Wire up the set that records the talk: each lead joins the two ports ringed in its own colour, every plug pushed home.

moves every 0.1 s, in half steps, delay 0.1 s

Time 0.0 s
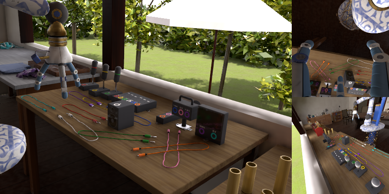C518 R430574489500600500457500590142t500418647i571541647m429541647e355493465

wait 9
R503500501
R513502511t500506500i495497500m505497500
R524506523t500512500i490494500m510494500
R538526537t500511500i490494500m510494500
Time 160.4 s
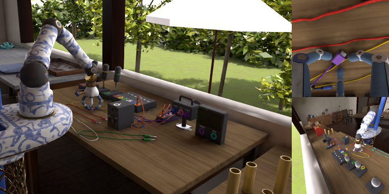C518 R429655651500600500489500599048t500469633i528516632m473515633e387532613

R504468498498490513500i499499500e530482488
R509478500499482523500i495499499
R511486499499476532500
R509486500501470540500i496499499m502499500
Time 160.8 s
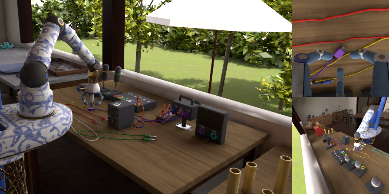C518 R429649651488599499479499598047t500470633i529516633m473515632e397530611

R509486500504468546500t500506500i495498500m504498500
R513486500506468549500t500508500i496498500
R513488500509470547500i496498500m504498500
R513490500509472543500i496497500m504497500
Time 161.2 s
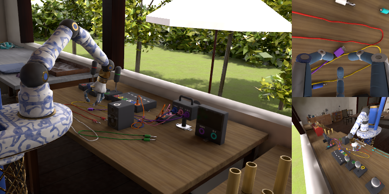C518 R431645651456590495459485590037t500476633i524514633m477514632e416538611

R515494499510478536500t500498500i498499500m501499500
R517502498508486528500t500500499i497498499m503498499
R512518498504494516500t500500499i498499500m501499500
R504530500i497498499m503498499
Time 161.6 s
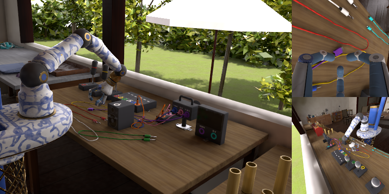C518 R434644651437577492452469582032t500477632i521512632m480512632e427548611

R502522499t500504498i493496496m507496496
Rt500500501i499499500m501500500
Rt500500501i501501501m498501501
hold
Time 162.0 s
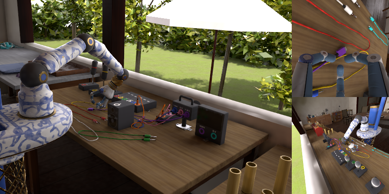C518 R434648651436576492452468582024t500478632i517510631m484509631e428550611

hold
R494504497500506500500m499501501
R487508493502512499500
R485510492501516497500
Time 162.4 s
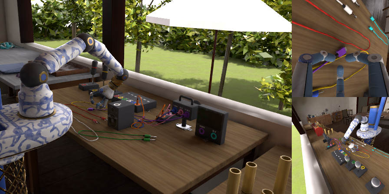C518 R433649651436576495455468583029t500478632i519511632m481511632e428548611

R484512491499520498500
R488514490500516500500
R493514495500508500500
R496516497500504500500
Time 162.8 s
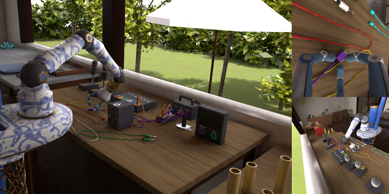C518 R430652649436577503465468588029t500478632i519511632m480511633e427546610

R500516500
R500514500t500499501
Rt500498502
Rt500497502m499498500
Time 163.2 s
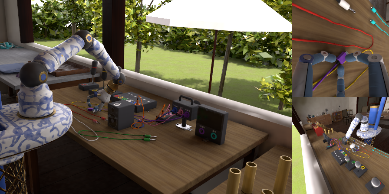C518 R430653649437578503466469589028t500480631i519511632m481513632e427546610

hold
Rt500496503
R497510504m498497501
R497508504t500501503i498499501m500497501
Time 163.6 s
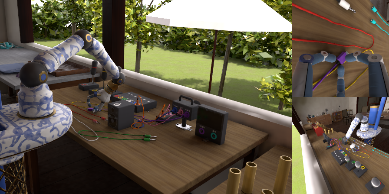C518 R430653649437578503466470589028t500479632i519511632m481512632e426546610

R497508504t500505501i496498501m503497501
R496508502m504497500
Rt500505500i496497500m504497500
Rt500504500i495497500m504497500
